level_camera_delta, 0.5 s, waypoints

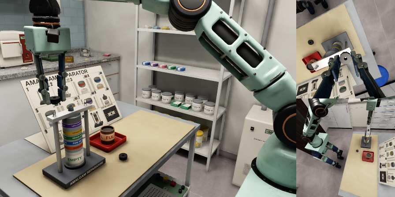R -255 209 595, 0 100 -1, -69 -1 -72, 31. Base. Camera 502, 1 33 94, 100 -4 0

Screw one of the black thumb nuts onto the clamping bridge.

R494513501500497501492 B500500500
